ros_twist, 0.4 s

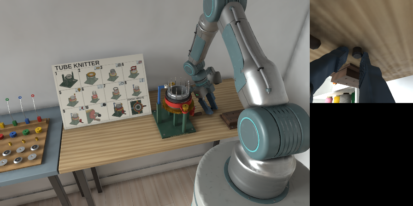R 539 11 19, -15 -45 -88, 77 -61 18, 30. Base. Camera -370 258 727, 80 4 -60, 4 -100 -3

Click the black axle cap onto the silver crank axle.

twist: {linear: {x: -0.001, y: 0.000, z: -0.001}, angular: {x: 0.00, y: 0.01, z: 0.00}}
gripper: {position: 0.000}
cmd_vel: {linear: {x: 0.000, y: 0.000}, angular: {z: 0.000}}
